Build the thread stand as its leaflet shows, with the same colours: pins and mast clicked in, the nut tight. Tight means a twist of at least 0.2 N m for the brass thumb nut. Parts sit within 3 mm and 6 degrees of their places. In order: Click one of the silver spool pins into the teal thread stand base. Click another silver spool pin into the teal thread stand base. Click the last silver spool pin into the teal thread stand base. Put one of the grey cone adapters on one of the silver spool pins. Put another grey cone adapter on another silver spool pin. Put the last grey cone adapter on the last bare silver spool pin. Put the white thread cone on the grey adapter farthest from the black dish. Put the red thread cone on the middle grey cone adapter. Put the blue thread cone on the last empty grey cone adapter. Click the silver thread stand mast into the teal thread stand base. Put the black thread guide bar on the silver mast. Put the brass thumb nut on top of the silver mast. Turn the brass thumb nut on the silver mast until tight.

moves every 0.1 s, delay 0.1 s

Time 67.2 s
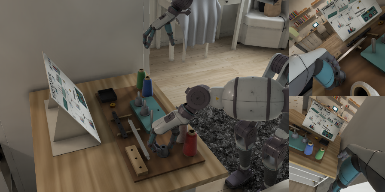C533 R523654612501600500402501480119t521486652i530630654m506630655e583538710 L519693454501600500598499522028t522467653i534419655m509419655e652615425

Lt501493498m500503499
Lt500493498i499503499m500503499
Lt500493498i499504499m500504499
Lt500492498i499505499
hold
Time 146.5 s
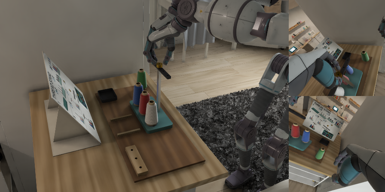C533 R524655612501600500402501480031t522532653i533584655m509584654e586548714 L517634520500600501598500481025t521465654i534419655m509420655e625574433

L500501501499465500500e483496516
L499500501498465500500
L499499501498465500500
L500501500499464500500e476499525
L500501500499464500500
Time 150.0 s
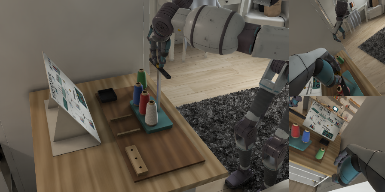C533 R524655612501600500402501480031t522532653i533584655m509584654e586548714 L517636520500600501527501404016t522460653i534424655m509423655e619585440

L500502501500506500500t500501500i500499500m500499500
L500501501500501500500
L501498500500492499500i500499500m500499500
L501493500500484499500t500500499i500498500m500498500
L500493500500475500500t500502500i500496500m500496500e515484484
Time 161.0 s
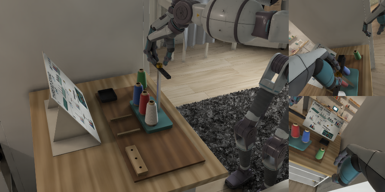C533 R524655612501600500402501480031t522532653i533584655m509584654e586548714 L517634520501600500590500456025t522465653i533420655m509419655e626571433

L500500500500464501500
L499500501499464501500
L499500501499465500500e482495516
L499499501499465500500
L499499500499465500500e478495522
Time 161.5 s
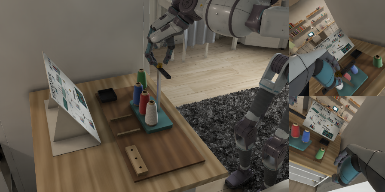C533 R524655612501600500402501480031t522532653i533584655m509584654e586548714 L517634520500600501598500518025t522465653i533420655m509419655e621569437

L500500500499464500500
L500500500499464500500
L500502501498465500500t500499500i500501500m500502500e474495530
L499505501498470499500t500496500i500504500m500505500e477491528
L499507501498476499500t500495500i500505500m500505500e482498524
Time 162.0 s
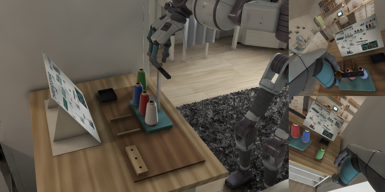C533 R524655612501600500402501480031t522532653i533584655m509584654e586548714 L517634520499600501568500573024t522464653i533420655m509420655e610569449

L500507500499485500500i500505500m500504500e489503515
Lt500499500i500501500m500501500
L500503499499506499500t501496499i500502499m500502499
L500503500499515499500t502493498i499503499m500503498
L500502500500525500500t501492498i499504499m500504498
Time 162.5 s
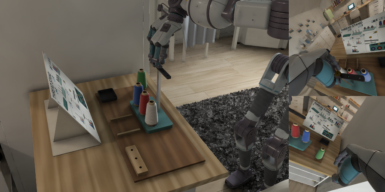C533 R524655612501600500402501480031t522532653i533584655m509584654e586548714 L517636520500600500559500580018t522461653i534423655m509424655e606568454

L500502500500534500500t500491498i499506499m500504499e522496473
L500502499500539500500
L501502499500540500500e526499471
L501502500501539500500
L500502500501539500500e524503476
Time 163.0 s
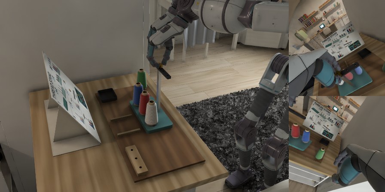C533 R524655612501600500402501480031t522532653i533584655m509584654e586548714 L517636520500600499595500530016t522460653i534423655m508425655e616566442

L500502500501540500500
L501502500501540500500
L501502500501537500500e512499489
L500502500501534501500e507497494
L500502500501533500500
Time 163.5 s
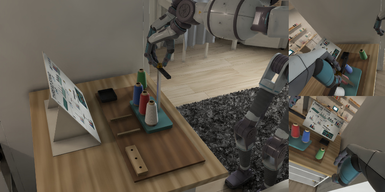C533 R524655612501600500402501480031t522532653i533584655m509584654e586548714 L517636520500600499593499462016t522460653i534423655m508425655e625566434

L500502500501532500500
L500502501501532500500e496533503
L500502501501534499500e492549509
L500502500500537499500
L500502501500533499500
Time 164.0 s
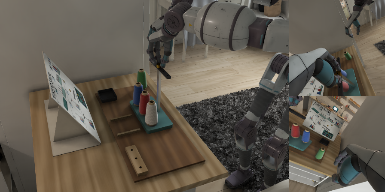C533 R524655612501600500402501480031t522532653i533584655m509584654e586548714 L517636520500600500555500417016t522460653i534423655m508425655e624578434

L500502501500525499500
L500502501500514499500
hold
L501502501500501500500
hold
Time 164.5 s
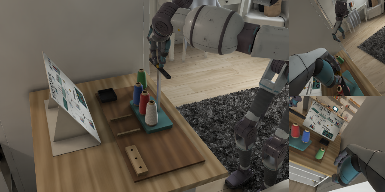C533 R524655612501600500402501480031t522532653i533584655m509584654e586548714 L517636520500600500527500404016t522461653i533424655m508425655e618586441

Lt500493498i499504498m500503499
L501502501500503500500t500497499i500502499m500501499
L501502501500507500500t500501500i500499500m500499500
L500502501500506500500
L500501500500502499500i500499500m500499500
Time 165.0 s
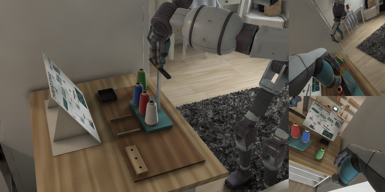C533 R524655612501600500402501480031t522532653i533584655m509584654e586548714 L517636520499600500521500402018t522462653i534423655m508425654e618586441

L500498500500493499500t500501500i500498500m500498500
L501494500500484500500t500502500i500497500m500497500
L501494500500475500500t500503500i500496500m500496500e515486483
L501496500500469501500t500502500e517481482
L500499500500466501500t500501500i500499500e516478483
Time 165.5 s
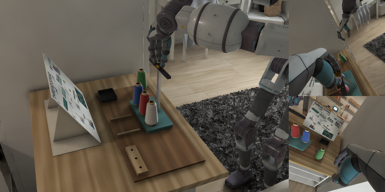C533 R524655612501600500402501480031t522532653i533584655m509584654e586548714 L517634520501600500546499411025t521465653i534419655m508421654e620583438

L500499500501465501500t500499500m501499500
L501501500501466501500e510487491
L500499500501466501500e506499495
L500499500500466501500
L500501500500465501500
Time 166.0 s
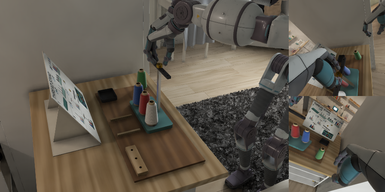C533 R524655612501600500402501480031t522532653i533584655m509584654e586548714 L517634520501600501590500456025t521465653i534419655m509419654e626575432

L499498501500465501500
L500500501500465500500
L499500501499465500500
L499500501499464500500e479496520
L499500500499464500500
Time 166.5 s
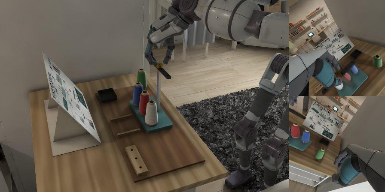C533 R524655612501600500402501480031t522532653i533584655m509584654e586548714 L517634520500600502598499518025t521465653i534419655m509419654e622576436

L499500500498465500500
L500501501498465500500e475493528
L500500501499465500500t500498500i500501500m500501500e475489530
L499502500499469499500t500495500i500505500m500505500
L500509500499476499500t500495500i500505500
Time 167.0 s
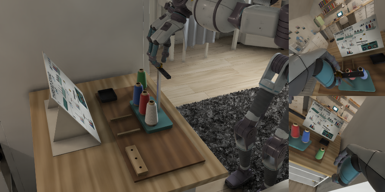C533 R524655612501600500402501480031t522532653i533584655m509584654e586548714 L517634520499600502568500573023t522464653i534419655m509420654e610573448

L500508500498485499500t500496500i500505500m500505500
Lt500497499i500502499m500501499
L500502500499506499500t501492498i499502499m500502499e501496497
L500502499499515500500t502490497i499503498m499503498
L500502499500526500500i499504499
